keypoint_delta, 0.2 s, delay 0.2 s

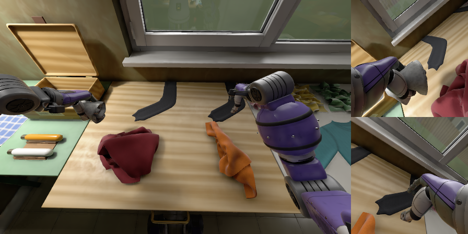R 258 382 364, 2 100 9, 24 -9 97, 60, tips 15 9 124, 21 84 126, 4 84 125, -12 85 122. L -333 369 304, 1 100 3, -17 3 -98, 21, tips 15 -27 124, 21 -64 125, 4 -63 126, -12 -57 122. Base. Head 0 53. Camera 1293, 0 79 61, 100 0 0

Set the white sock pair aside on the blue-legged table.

R497511516489499494517501494t500499500i500500500m500500500r500500500 L454515465501500505501500495t500499500i500501500m500500500r500500500 B500500500
